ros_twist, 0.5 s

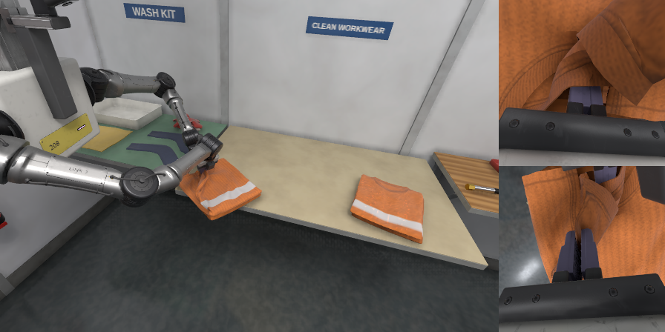R 454 225 925, -32 34 -89, 73 68 0, 5. L 431 306 843, 40 -42 -82, -73 -69 0, 0. Base. Camera 703 -648 1555, -4 82 -57, 100 8 5

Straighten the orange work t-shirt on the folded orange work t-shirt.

right_twist: {linear: {x: 0.000, y: 0.000, z: 0.000}, angular: {x: 0.00, y: 0.00, z: 0.00}}
right_gripper: {position: 0.000}
left_twist: {linear: {x: -0.008, y: 0.007, z: 0.018}, angular: {x: 0.01, y: 0.00, z: 0.00}}
left_gripper: {position: 0.040}
cmd_vel: {linear: {x: 0.000, y: 0.000}, angular: {z: 0.000}}
